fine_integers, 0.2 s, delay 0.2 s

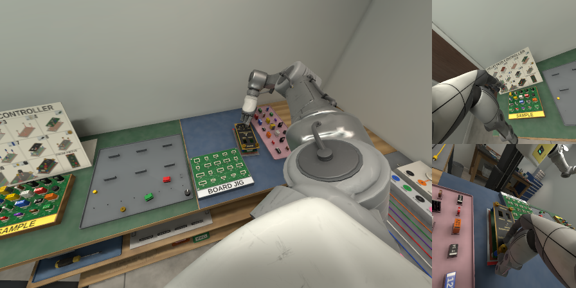R 520 -613 58, 0 1 -100, -47 88 0, 14, tips 16 29 122, 18 73 124, 7 47 80, -10 43 71. L 580 345 417, 0 0 -100, -100 0 0, 104, tips 9 10 133, 25 -112 135, 6 -113 135, -11 -113 131. Base. Head -39 48. Camera 118 -50 642, 51 -42 -75, -63 -77 0
51978,-61332,5810,-7642,30435,78,1440,1615,2914,12219,1751,7257,12374,711,4691,7975,-1044,4313,7110,57990,34487,41703,22203,-22190,-29,10370,877,991,13309,2491,-11246,13485,646,-11258,13531,-1139,-11328,13127,0,0,0,-6859,8436

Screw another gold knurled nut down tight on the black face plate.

51940,-61356,5769,-7613,30511,9,1198,1666,3214,12219,1801,6907,12374,710,4671,7933,-1042,4313,7119,57948,34414,41744,22198,-22186,-20,10370,877,991,13309,2491,-11246,13485,646,-11258,13531,-1140,-11328,13128,-2,-3,-1,-6842,8436
